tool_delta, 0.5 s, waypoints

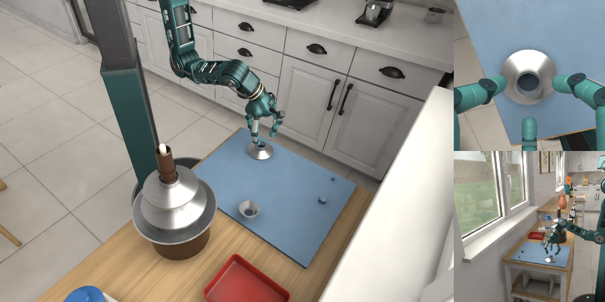R 116 662 741, 8 99 -11, -99 7 -11, 58, tips 0 -37 152, 32 19 153, -32 19 152. Base. Camera 750, 0 71 71, 100 0 0

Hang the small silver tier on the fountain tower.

R494502540500500500501i500500500m500500500 B500500500
